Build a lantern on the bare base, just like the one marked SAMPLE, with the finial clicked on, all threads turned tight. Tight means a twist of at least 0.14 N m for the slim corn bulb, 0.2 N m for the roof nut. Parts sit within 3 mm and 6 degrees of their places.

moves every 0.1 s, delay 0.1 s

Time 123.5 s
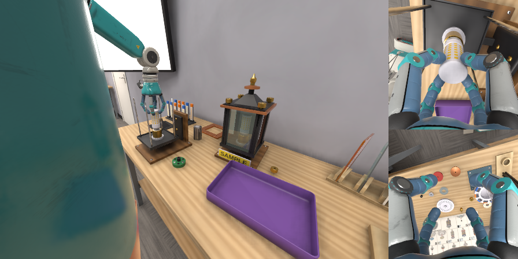C524 R585494185500600500532500595060t500464623i536500623m500537623r463500623e587456114 L457541394500600500518500598032t500522623i523500622m500477623r477500623e416451345 E557524

L499499499499551501500
L499499499499551500500
L499499499499552500500
L499499499499552500500
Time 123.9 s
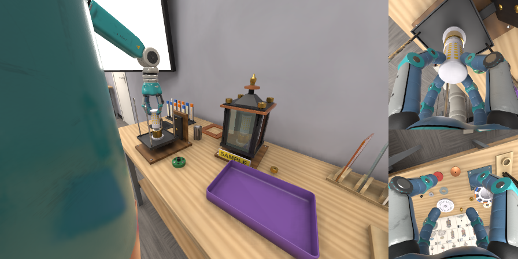C524 R585494185500600500532500595060t500464623i536500623m500537623r463500623e587456114 L457542393500600500583500556032t500522622i523500622m500477623r477500623e416451345 E557524

L499499499499552500500
L498499499500552500500
L498499499500551501500
L498499499500551501500
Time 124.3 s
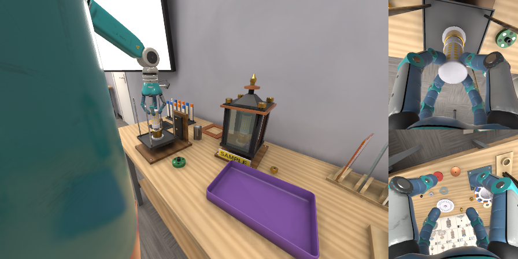C524 R585494185500600500532500595060t500464623i536500623m500537623r463500623e587456114 L457542393500600501598500481032t500522622i523500622m500477623r477500623e416451345 E557524

L498499499499551501500
L498499499499551501500
L498499499499551500500
L498499500499551500500
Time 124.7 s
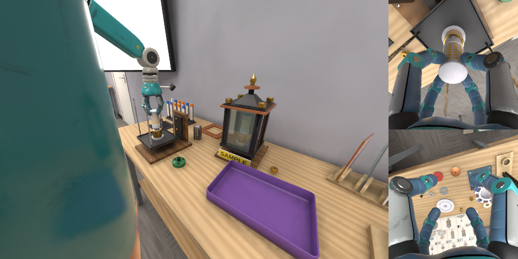C524 R585494185500600500532500595060t500464623i536500623m500537623r463500623e587456114 L457542393501600500564500423032t500522622i523500622m500477623r477500623e416451345 E557524

L498499500500551500500
L499499500500552500500
L499499500500548501500t500493497i489500496m500512496r512500495
L499498500500539501500t500501500i499500500m500501500r501500500
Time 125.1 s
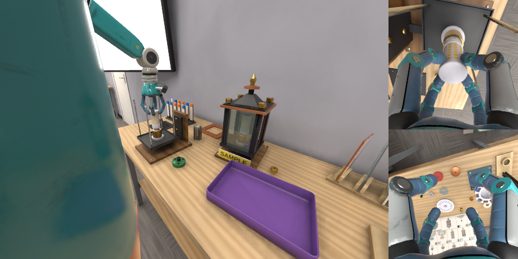C524 R585494185500600500532500595060t500464623i536500623m500537623r463500623e587456114 L457542393501600500486500401033t500522623i523500622m500476623r477500623e416451345 E557524

L499499500500518500500t500502500i501500500m500499500r499500500
L499499500500491500500t500503500i503500500m500498500r498500500
L499499500500470500500t500503500i503500500m500497500r497500500
L500498500501457500500t500507500i507500500m500493500r492500500
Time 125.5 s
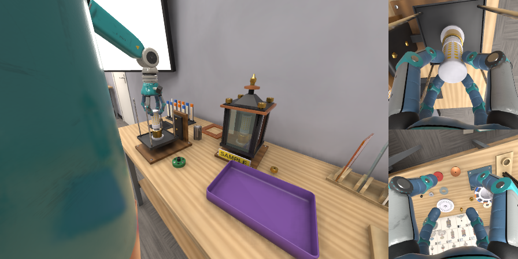C524 R585494185500600500532500595060t500464623i536500623m500537623r463500623e587456114 L457542393500600500507500400039t500526623i527500623m500473623r474500623e416451345 E557524

L500497499501451500500i508500500
L500497499501448500500t500505500i505500500
L499498500501448500500
L499499500501449499500
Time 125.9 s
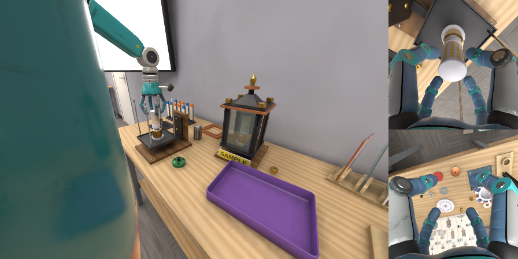C524 R585494185500600500532500595060t500464623i536500623m500537623r463500623e587456114 L457541393500600501569501427050t500532623i532500623m500468623r468500623e416450345 E557524

L500499500501449499500
L500499500500449500500
L500499500500448500500
L500499499501448500500
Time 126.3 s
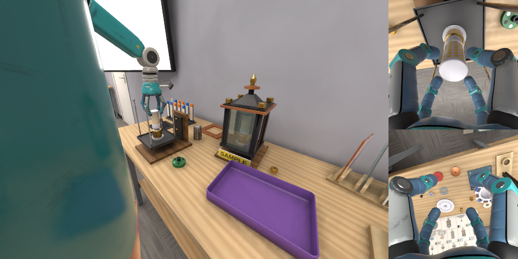C524 R585494185500600500532500595060t500464623i536500623m500537623r463500623e587456114 L457541393500600500600500507051t500532623i532500623m500468623r468500623e416451345 E557524

L500499499501449500500
L500499500501449500500
L500499500501449500500
L499499500501449500500
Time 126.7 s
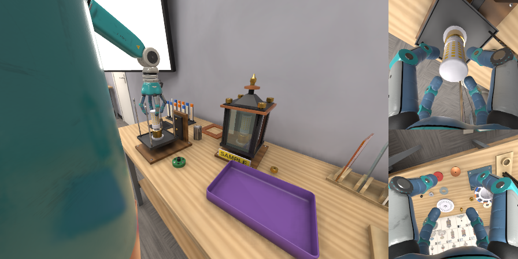C524 R585494185500600500532500595060t500464623i536500623m500537623r463500623e587456114 L457542393499600500565501576051t500532623i532500623m500468623r468500623e416451345 E557524

L499499500501448500500
L500499500501449499500
L500499499501449499500
L500499499500448500500
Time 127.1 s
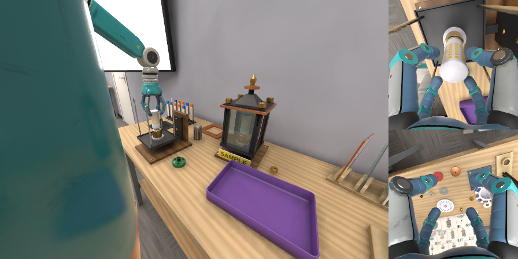C524 R585494185500600500532500595060t500464623i536500623m500537623r463500623e587456114 L457542393500600500493500600051t500532623i532500623m500468623r468500623e416451345 E557524

L500498500500449500500
L499499500501449500500
L499499500501448500500t500496500i496500500m500505500r505500500
L500500499500448500500
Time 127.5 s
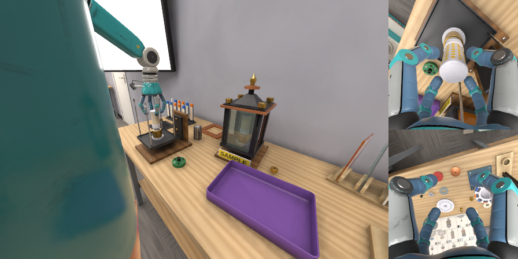C524 R585494185500600500532500595060t500464623i536500623m500537623r463500623e587456114 L457542393500600500431500573050t500532623i532500623m500468623r468500623e416451345 E557524

L500500500500448500500t500496500i496500500m500505500r505500500
L500500500501449500500t500496500i496500500m500505500r505500500
L500500500501454500500t500496500i496500500m500505500r505500500
L499499499501462500500t500496501i496500501m500505500r505500500
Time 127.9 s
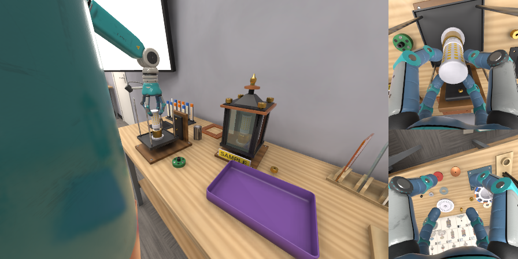C524 R585494185500600500532500595060t500464623i536500623m500537623r463500623e587456114 L457542393500600500400500498037t500525623i526500623m500475623r475500623e416451346 E557524

L499499499500474500500t500496501i496500501m500506500r506500500
L499499500500489500500t500495500i495500500m500501499r501500499
Lt500499499i494500499
L499500499500500500500t500495498i494500498m500507498r507500498
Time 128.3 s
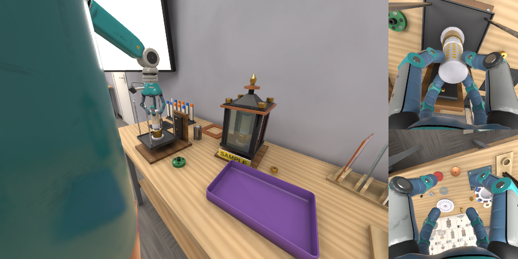C524 R585494185500600500532500595060t500464623i536500623m500537623r463500623e587456114 L457542393500600500402500482035t500524623i524500624m500475623r475500623e416451346 E557524

Lt500490496i487500494m500517494r516500494
L499499500500507500500t500487495i483500492m500521492r521500492
L499499500500519500500r519500492
L499499500499533500500
L499499499499544500500
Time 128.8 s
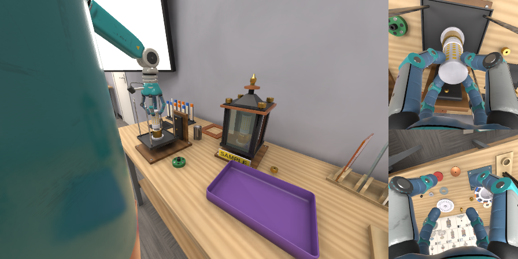C524 R585494185500600500532500595060t500464623i536500623m500537623r463500623e587456114 L457542393500600499401500510032t500522623i523500623m500477624r477500623e416451346 E557524

L499499499499549500500
L499499499499551500500
L499499499499552500500t500486494i481500491m500521490r521500491
L499499499500552500500t500485493i479500490m500523489r523500489
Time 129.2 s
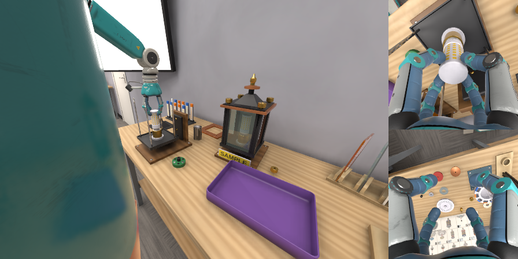C524 R585494185500600500532500595060t500464623i536500623m500537623r463500623e587456114 L457542393500600499436501577032t500522623i522500623m500477624r477500623e416451346 E557524

L499499499500551500500t500483492i477500488m500525487r525500487
L499499499499551501500
L499499499499552501500
L499499499499552500500m499525487r525499488
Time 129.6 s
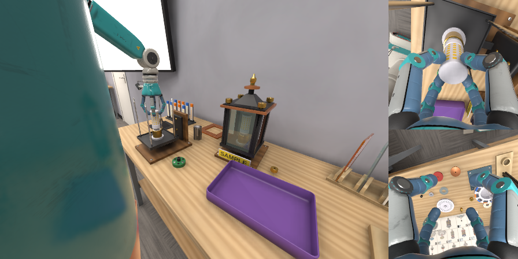C524 R585494185500600500532500595060t500464623i536500623m500537623r463500623e587456114 L457542393499600500499500600032t500522623i522500623m500477623r477500623e416451346 E557524

L499499499499551500500
L499499499499551501500
L499499499500551501500
L499499499499552500500
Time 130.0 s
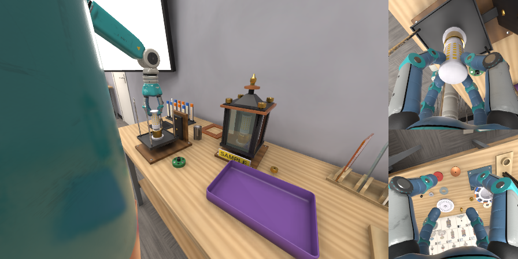C524 R585494185500600500532500595060t500464623i536500623m500537623r463500623e587456114 L457543393499600500576500565032t500522623i522500623m500477623r477500623e416451346 E557524

L499499499499552500500
L499499499499551500500
L498499499500552501500
L498499499500552501500
